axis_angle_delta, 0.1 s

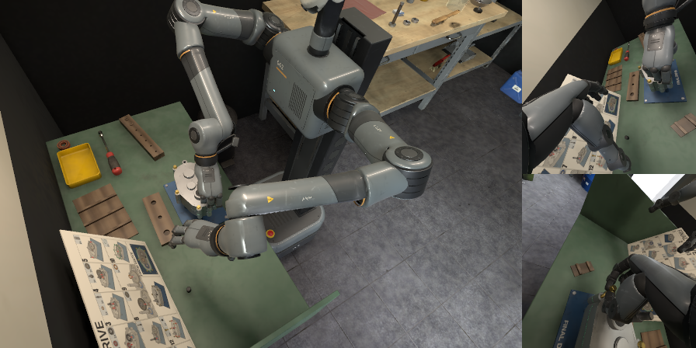R 484 152 958, 1 -7 -100, 35 93 -7, 0, tips 18 36 107, 24 52 109, 6 45 67, -13 41 60. L 587 319 1069, -1 0 -100, -57 82 0, 96, tips 17 22 117, 30 -115 118, 6 -116 119, -19 -116 116. Base. Camera 689 599 1807, -37 -44 -82, -85 52 10

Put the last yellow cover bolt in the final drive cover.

right position: 0.0 -0.2 -0.4; rotation: 1.00 -0.01 0.00 4.5; gripper: 0.0; thumb: 0.0 0.2 -0.1; index: 0.0 -0.2 -0.2; middle: 0.0 0.0 0.0; ring: 0.0 0.0 0.0
left position: 0.0 0.0 0.0; thumb: 0.0 0.0 0.0; index: 0.1 -0.1 0.0; middle: 0.0 0.1 0.0; ring: 0.0 0.1 0.0
base: 0.0 0.0 0.0
